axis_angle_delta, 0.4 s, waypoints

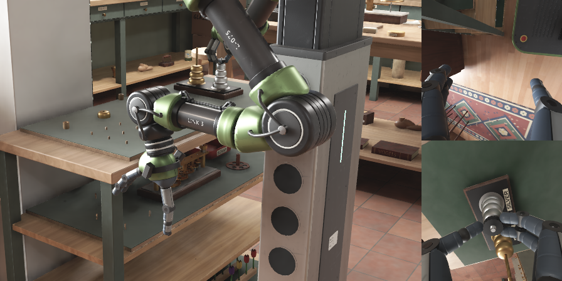R 550 -676 126, 0 2 -100, 26 97 2, 23, tips 0 -21 129, 12 20 131, -12 19 130. L 176 215 -8, 39 -2 -92, -92 5 -39, 126, tips 0 75 145, 12 -74 147, -12 -74 147. Base. Camera -634 1198 565, 52 -80 -31, -83 -55 3

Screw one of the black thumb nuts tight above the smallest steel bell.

right position: -0.1 -0.1 0.0; rotation: -0.03 -0.01 1.00 28.4; gripper: 1.8; thumb: 0.0 0.4 -0.1; index: 0.0 -0.4 -0.1; middle: 0.0 -0.4 -0.1
left position: 0.0 0.0 0.0; rotation: 0.09 -0.99 -0.05 0.2
base: 0.0 0.0 0.0
